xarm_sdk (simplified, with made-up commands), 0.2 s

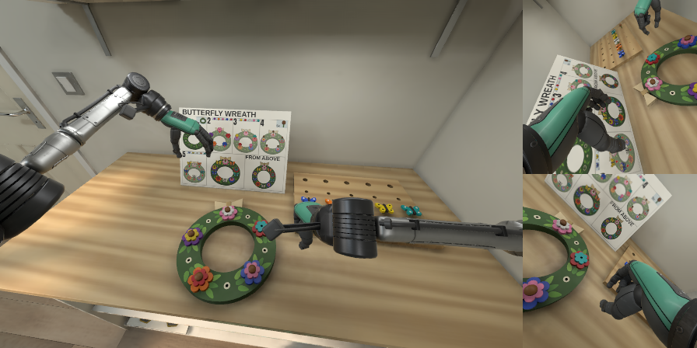R 389 -77 91, 0 1 -100, 99 12 0, 15, tips 15 26 124, 16 68 125, 6 44 74, -10 40 66, -21 39 60. L 620 251 177, 0 0 -100, -14 99 0, 78, tips 15 0 124, 21 -93 125, 4 -93 125, -12 -93 122, -27 -91 108. Base. Head 3 32. Camera 147 4 482, 78 4 -63, 5 -100 -1
right.set_servo_cartesian([388.6, -76.8, 91.3, 179.8, -0.8, 96.9])
right.set_gripper_position(132)
right.move_thumb(15.0, 25.9, 124.4)
right.move_index(15.5, 67.6, 125.4)
right.move_middle(6.3, 43.9, 74.4)
right.move_ring(-9.8, 40.1, 65.7)
right.move_little(-21.4, 39.1, 59.6)
left.set_servo_cartesian([619.8, 250.7, 177.5, -180.0, 0.2, -171.8])
left.set_gripper_position(688)
left.move_thumb(15.2, -0.2, 124.3)
left.move_index(20.8, -93.2, 125.4)
left.move_middle(3.6, -92.8, 125.3)
left.move_ring(-12.4, -93.2, 121.9)
left.move_little(-26.7, -91.3, 108.3)
base.move(0.0, 0.0, 0.0)
head.move(2.9, 31.5)

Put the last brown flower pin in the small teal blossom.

right.set_servo_cartesian([408.4, -127.9, 91.0, 179.9, -0.8, 93.4])
right.set_gripper_position(135)
right.move_thumb(15.1, 26.1, 124.5)
right.move_index(15.4, 67.9, 125.4)
right.move_ring(-9.8, 40.0, 65.4)
right.move_little(-21.2, 39.2, 59.0)
left.set_servo_cartesian([619.9, 251.1, 177.5, -180.0, 0.3, -171.8])
left.set_gripper_position(690)
left.move_thumb(15.2, 0.2, 124.4)
left.move_index(20.7, -93.2, 125.0)
left.move_middle(3.7, -92.8, 125.2)
left.move_ring(-12.4, -93.4, 121.9)
left.move_little(-27.4, -94.7, 106.6)
base.move(0.3, 0.1, 0.0)
